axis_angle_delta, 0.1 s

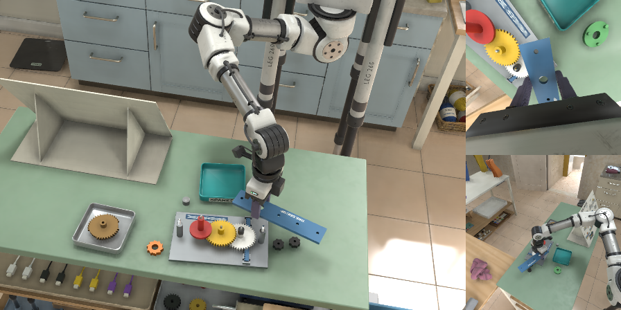R 716 -78 959, 0 0 -100, -96 27 0, 48. Base. Camera 1568 -24 2008, -69 -11 -72, -22 97 6

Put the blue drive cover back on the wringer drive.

position: 2.5 -5.2 1.9; rotation: 0.00 0.00 1.00 9.5; gripper: 3.8
